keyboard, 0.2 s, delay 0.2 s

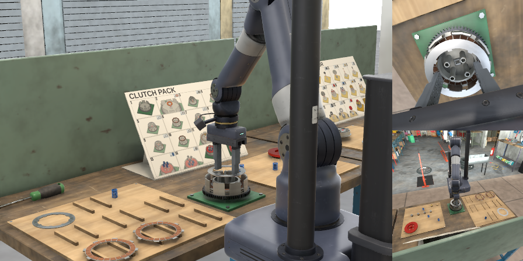R 78 470 1517, 0 100 0, -70 0 71, 55. Base. Camera 1422, 0 23 97, 100 2 0

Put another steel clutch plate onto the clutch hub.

> f12 z2
